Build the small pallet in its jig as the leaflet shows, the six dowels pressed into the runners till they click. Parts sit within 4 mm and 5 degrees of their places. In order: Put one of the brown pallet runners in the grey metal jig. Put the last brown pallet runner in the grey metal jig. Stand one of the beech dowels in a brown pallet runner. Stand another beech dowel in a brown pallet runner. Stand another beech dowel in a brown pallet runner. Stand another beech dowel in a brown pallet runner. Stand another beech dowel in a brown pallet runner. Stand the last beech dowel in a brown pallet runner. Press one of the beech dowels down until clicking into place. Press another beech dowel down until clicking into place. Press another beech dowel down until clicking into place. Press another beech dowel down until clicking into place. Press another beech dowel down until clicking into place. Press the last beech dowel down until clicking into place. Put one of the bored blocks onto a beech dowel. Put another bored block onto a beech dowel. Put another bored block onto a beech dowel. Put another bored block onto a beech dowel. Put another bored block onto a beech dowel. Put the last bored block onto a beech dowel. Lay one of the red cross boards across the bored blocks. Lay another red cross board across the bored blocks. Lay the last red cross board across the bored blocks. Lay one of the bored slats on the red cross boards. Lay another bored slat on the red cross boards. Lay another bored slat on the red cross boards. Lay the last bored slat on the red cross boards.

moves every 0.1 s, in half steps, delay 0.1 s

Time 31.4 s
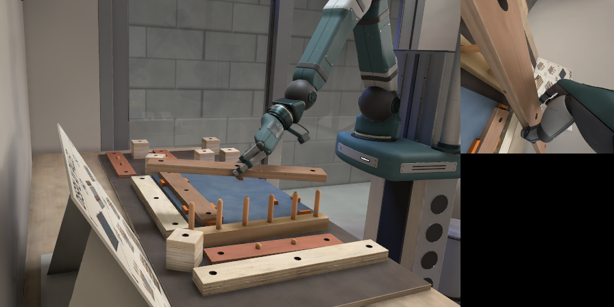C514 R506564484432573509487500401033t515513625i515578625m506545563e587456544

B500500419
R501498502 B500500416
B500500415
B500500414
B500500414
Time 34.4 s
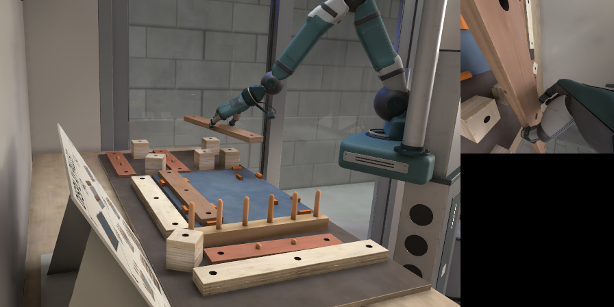C514 R495564610466573560413500451033t515513625i515578625m506545563e592455583

hold
hold
R511492484494502499500
R523482465486504497500
R537472442478506495500
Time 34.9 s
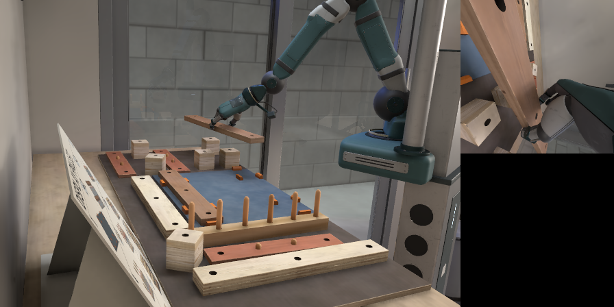C514 R497563608467575558413499451033t515513625i515578625m506545563e593455583

R545468428472508493500
R548464421471508492500
R550462418470508490500
R551464415469510488500
R551464415471510487500
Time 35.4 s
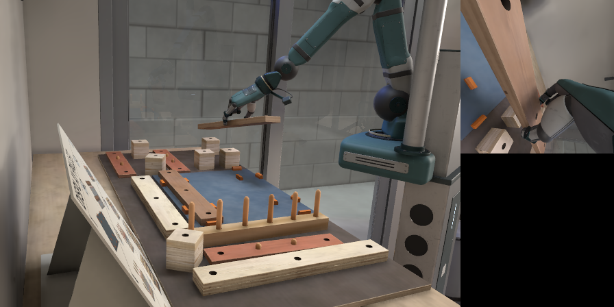C514 R509555589476588540409494458033t515513625i515578625m506545563e609449577

R551464415473508486500
R551464415473508486500
R550466413474508485500
R548472414474508485500
R543498422479508485500
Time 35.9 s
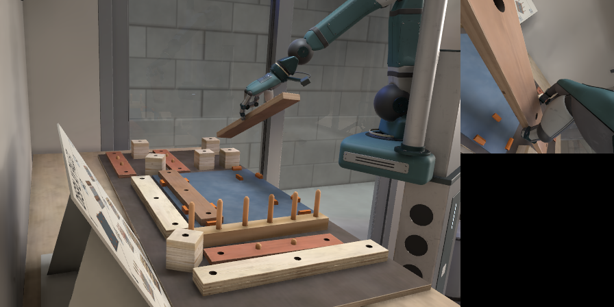C514 R522547567489597520406496467033t514513625i515578625m506545563e626447575

R537528435483506487500
R523546458489502490500
R511548477
R504532491497500499500
hold
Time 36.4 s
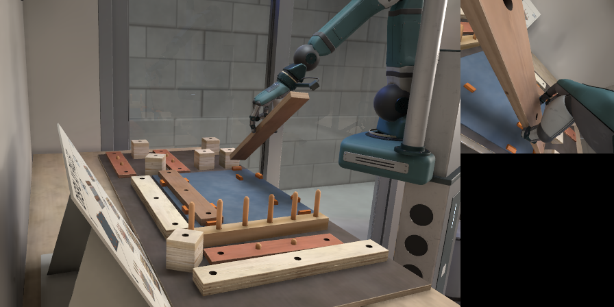C514 R529555556497599510405500470033t514513624i515578625m506545563e625447574

hold
hold
R499514498498502497500
R501528497497504495500
R499530498
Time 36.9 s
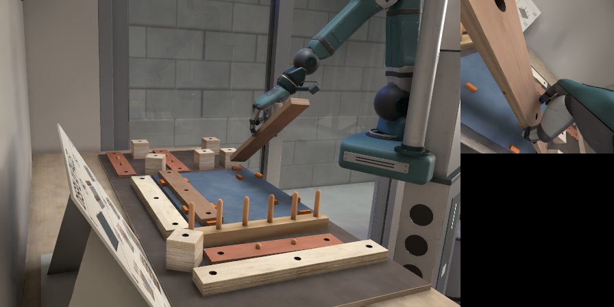C514 R529558555498600509404501471033t514513624i515578625m506545563e623447574

R500522500
R501518502
R502518499
R503526489497500499500
R508536479496500498500
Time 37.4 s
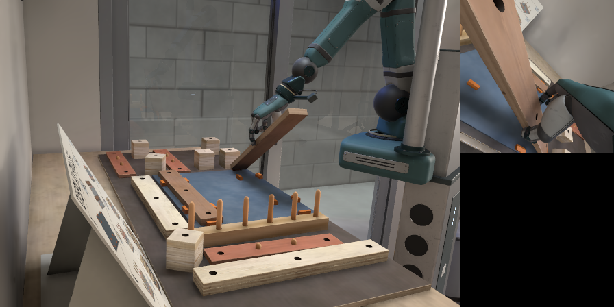C514 R529564555499600508404501472033t514513624i515578625m506545563e617448573

R509546473494500499500
R509552473494500499500
R509554476494500499500
R506556480t502517498i502484498
R505550485497500499500
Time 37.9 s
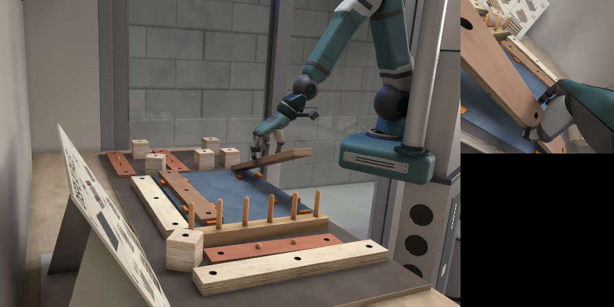C514 R531577549501600504404502472033t514513624i515578625m506545563e606450570

R504540491497500499500
R503522493
hold
hold
hold
R499500503500498500500
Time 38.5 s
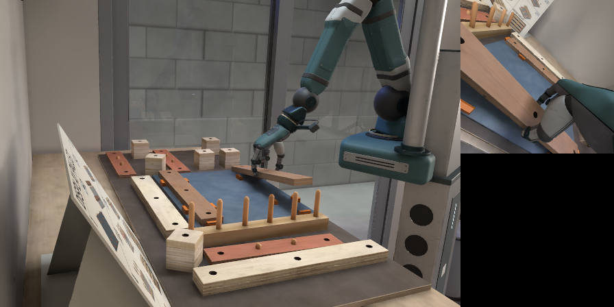C514 R531584547501600503404501472033t515513625i515578625m506545563e597453567

R499504503503498501500
R499514503
R501524497500498500500
R502528496
R502528496
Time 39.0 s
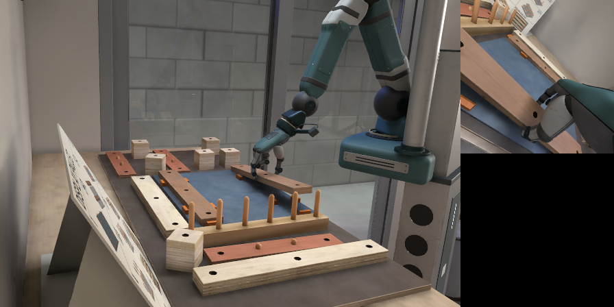C514 R531588547501600504404502471033t515513625i515578625m506545563e594454566

R501528497
R501526497
R502516499
hold
hold
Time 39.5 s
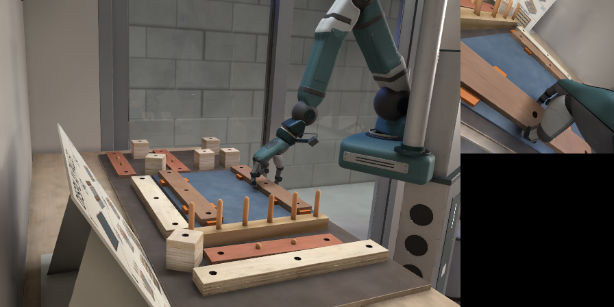C514 R531594546500600504404501471033t515513625i515578625m506545563e588458564

R502504499t501509499i501492499
Rt500499500i500499500
R500502500t500498500i500502500
Rt500496500i500504500
Rt500493500i500508500m500499503
Rt501494500i500509500m500499507
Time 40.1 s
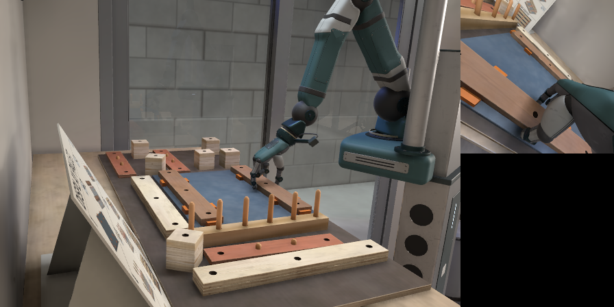C514 R532594546500600504404501471037t514510625i515580625m506545563e587458564

Rt501498500i500509500m500498507
Ri500506500m500500506
R500490500i500505500m500500505
R500470500
R501458502i500499500
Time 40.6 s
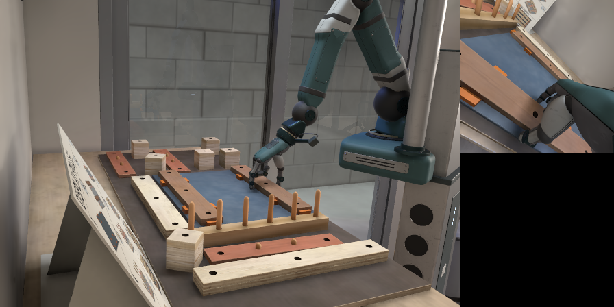C514 R532593546500600504404501471045t515506625i515590626m506543572e588458564

R501454502i500497500
R500466500i500496500
Rm500500501
Ri500499500
hold
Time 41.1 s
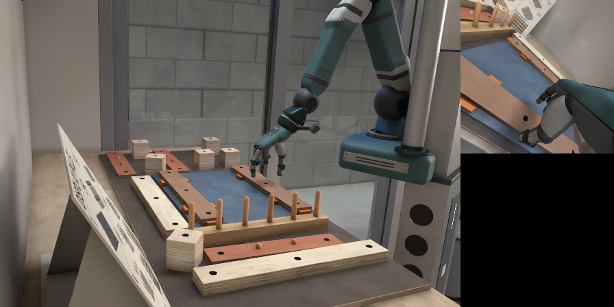C514 R532585546500600504404501471044t515506625i515587625m506543574e597453567

hold
Ri500501500
Rt500496500i502506500m499501511
Rt500489500i505509501m499510532
Rt500485499i506515499m499538546
Rt500486498i506510499m501559536
